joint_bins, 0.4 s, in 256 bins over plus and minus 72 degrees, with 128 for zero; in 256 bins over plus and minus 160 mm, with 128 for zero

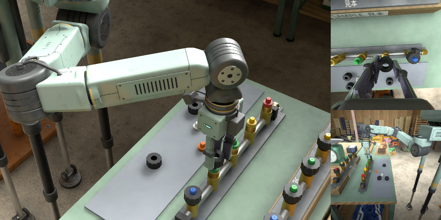R joints 68 103 -78 108 -74 98 -134, 672 -99 128, 0 0 -100, -6 -100 0, 33. Torso joints 613. Camera 985 -719 916, -42 59 -69, 82 58 0

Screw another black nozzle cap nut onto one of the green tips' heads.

128 126 126 129 126 126 128 58 128
